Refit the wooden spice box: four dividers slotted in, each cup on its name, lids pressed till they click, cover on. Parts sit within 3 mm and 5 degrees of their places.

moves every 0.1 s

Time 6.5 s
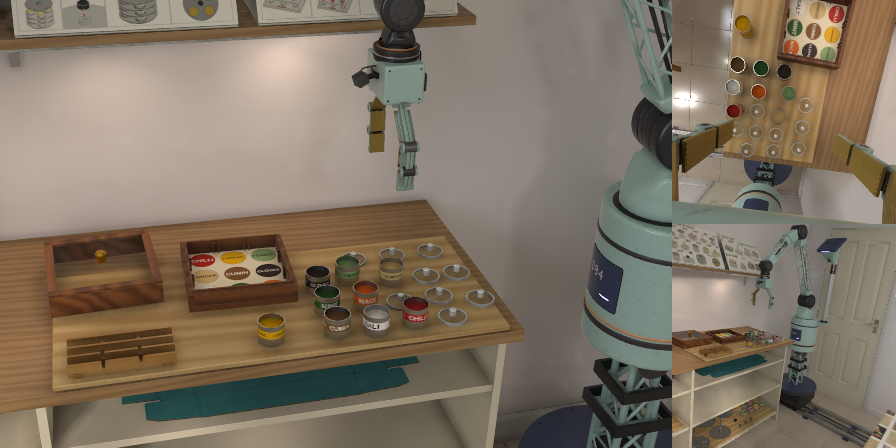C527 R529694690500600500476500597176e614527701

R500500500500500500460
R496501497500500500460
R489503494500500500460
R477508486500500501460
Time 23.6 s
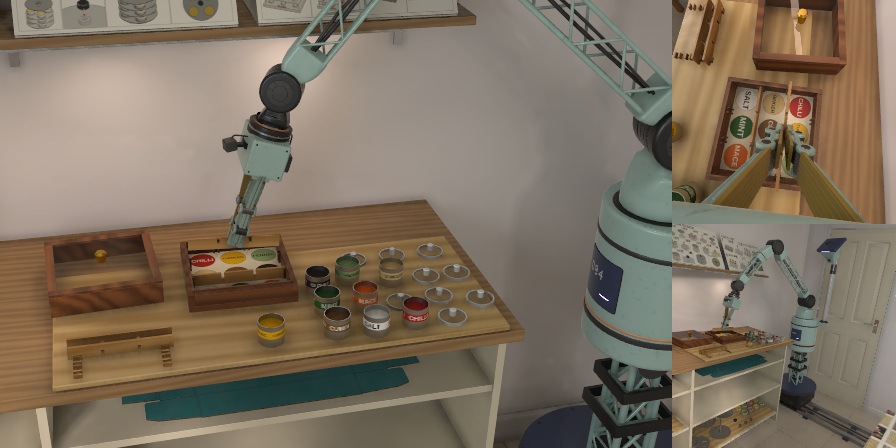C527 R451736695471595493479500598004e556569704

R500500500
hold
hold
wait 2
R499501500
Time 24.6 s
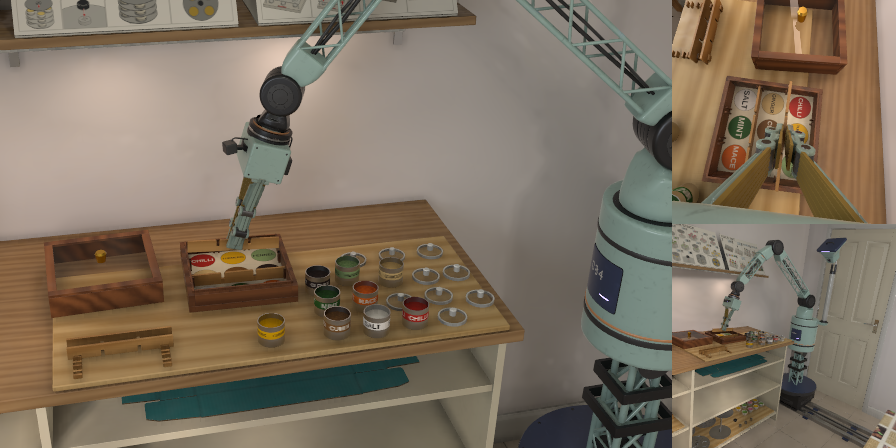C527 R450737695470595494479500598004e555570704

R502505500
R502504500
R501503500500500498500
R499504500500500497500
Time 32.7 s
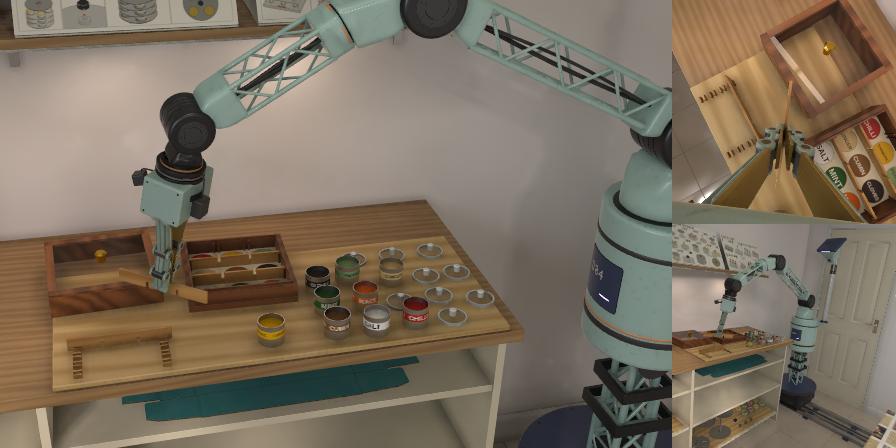C527 R421733649481598507543502590004e539601670

R524497538502535498500
R525497539502535499500
R526496541502535498500
R527497543502534498500
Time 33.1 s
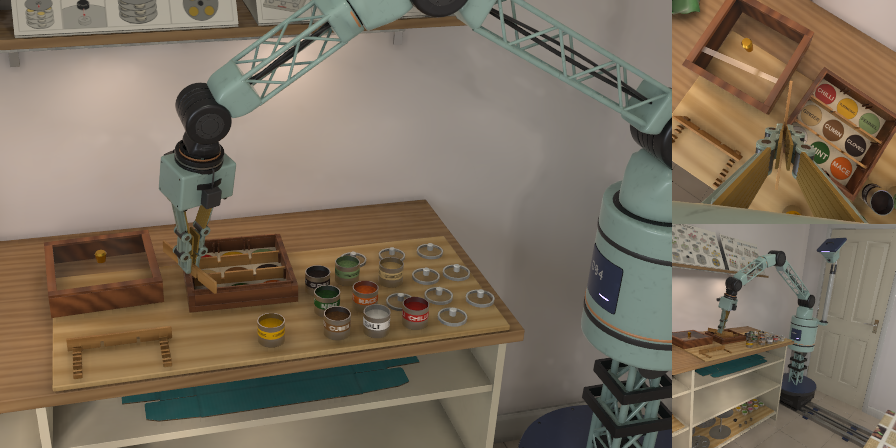C527 R431732666487598516582502558004e542593676

R528496545502534498500
R527500544502530499500
R523505538501523499500
R516510525501514498500
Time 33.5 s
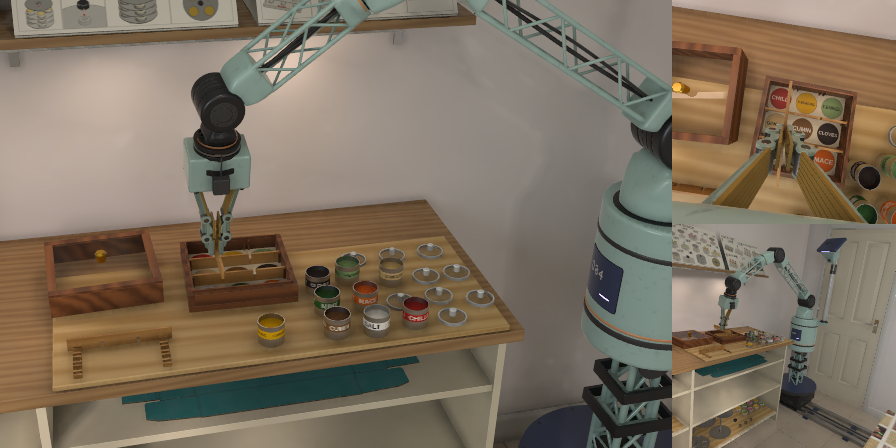C527 R442733683494598519597502523004e545586683

R507512513
R501510503
hold
R500501500
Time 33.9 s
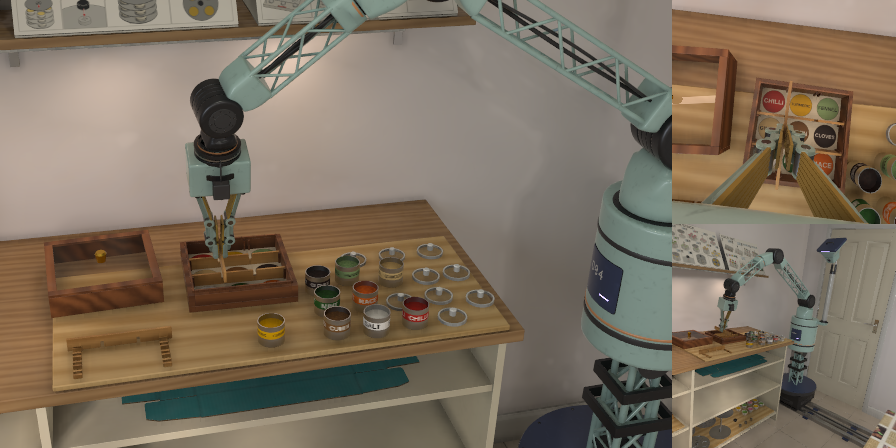C527 R443736684496598521598500521004e543588684

hold
R500500500500500501500
hold
hold
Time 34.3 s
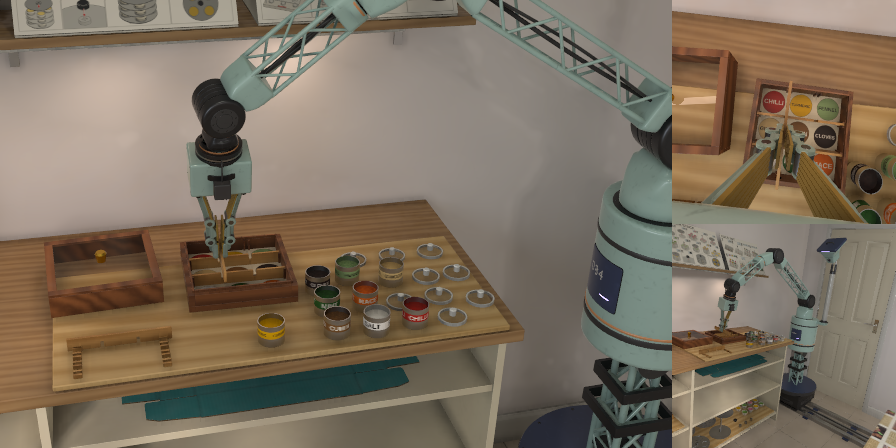C527 R443736684495598521598500521004e544588684

hold
R500502500
R500503500
R500505500
R501505500501500500500
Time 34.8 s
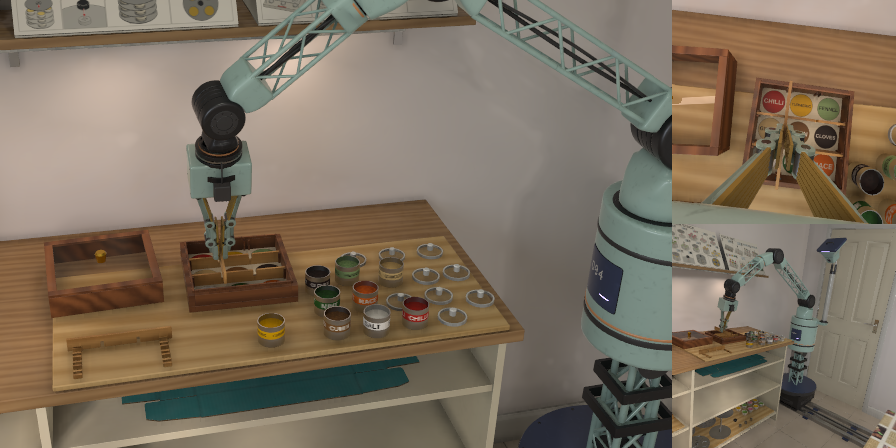C527 R443737684495598521598500521004e543589684

R500505499
R500505498
R500504498
R500504500498500500500
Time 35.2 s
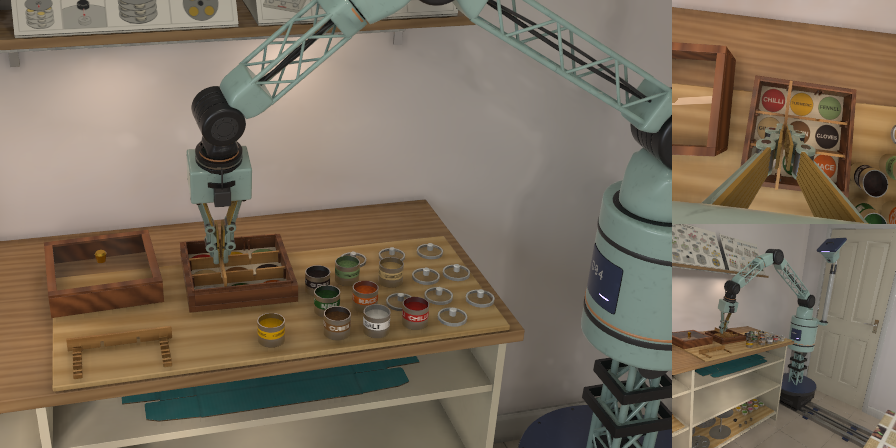C527 R443739684495598522598500521004e543590683

R500503501496500499500
R500504502495500499500
R500505501
R500505501
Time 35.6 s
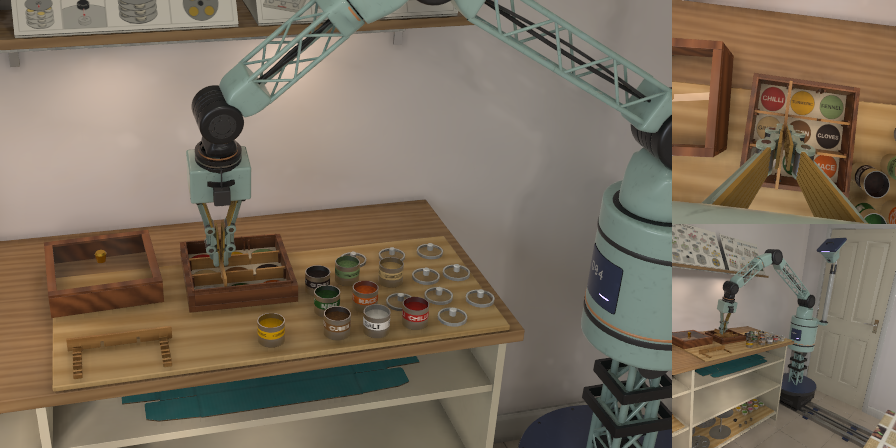C527 R443741684496598517598500521004e542590686

R500506501
R500506501
R500506500
R500505500
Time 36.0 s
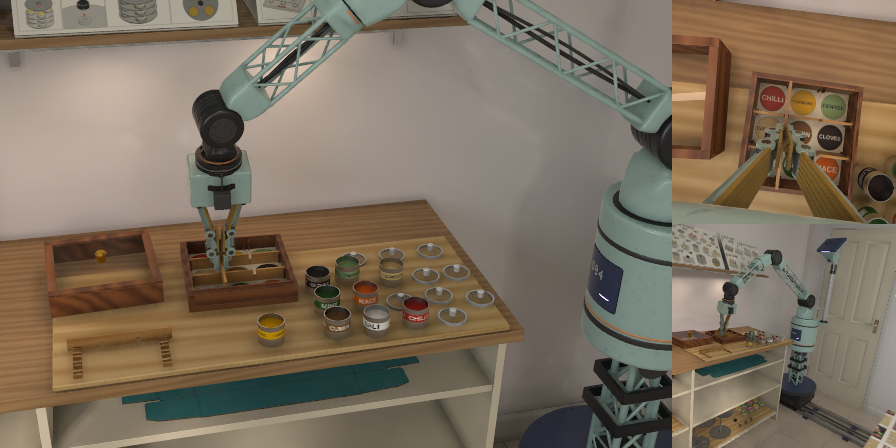C527 R443743684496598517598500521004e541592686

R500506500
R500506500
R499506500
R500505500
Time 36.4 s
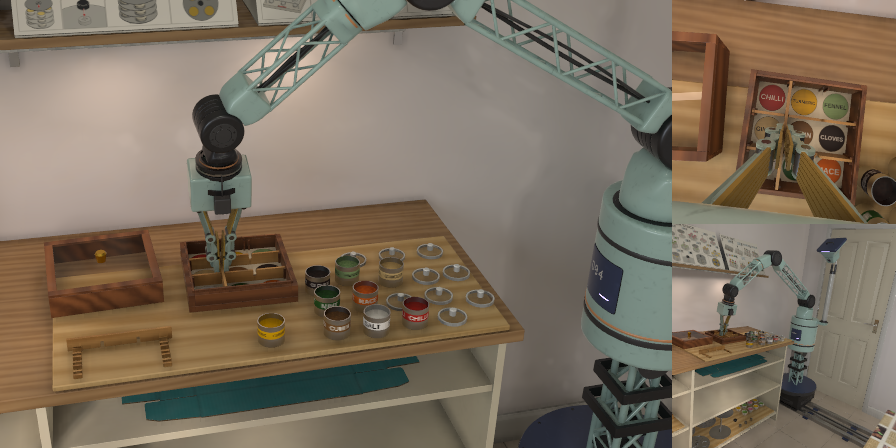C527 R443745684496598517598500521004e540593686

R500505500
R500506500
hold
hold
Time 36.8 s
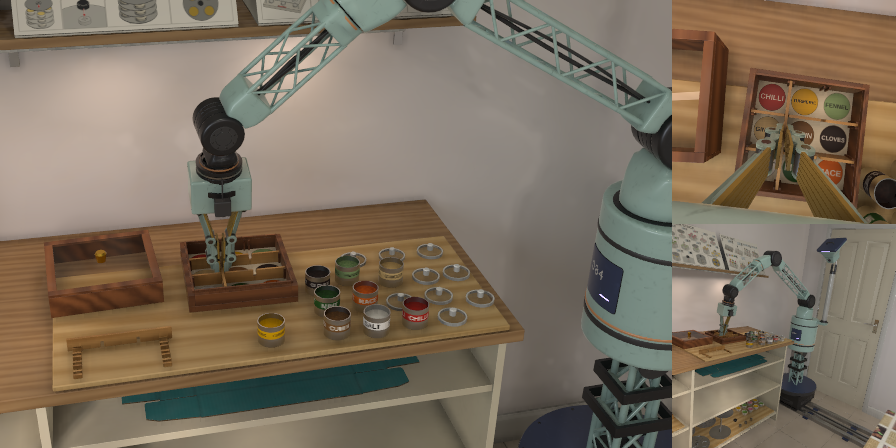C527 R443747684496598517598500521004e540594686

R500500500
hold
hold
hold
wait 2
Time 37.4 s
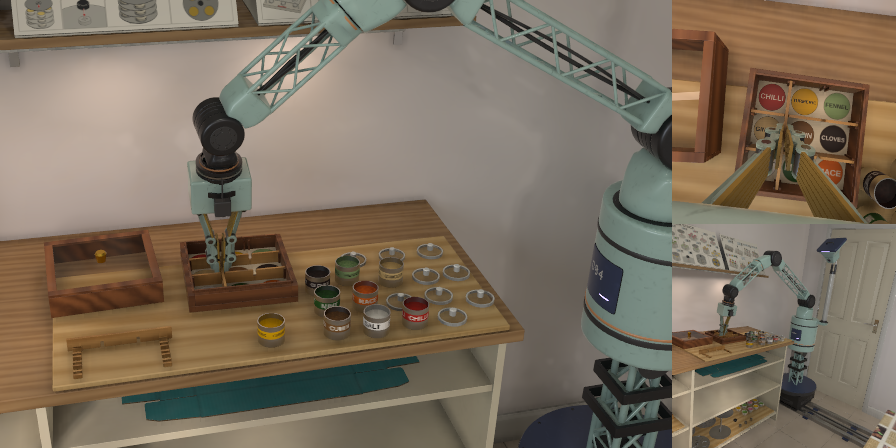C527 R443747684496598517598500521004e540593686

R500501500500500500510
hold
hold
hold
hold
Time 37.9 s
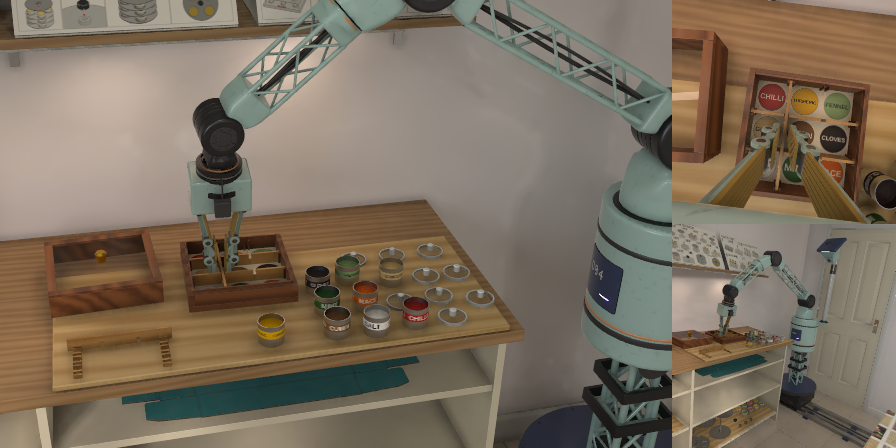C527 R443747684496598517598500521016e540594686

hold
R500492500
R499482500
R498467498
R496461495500498500500
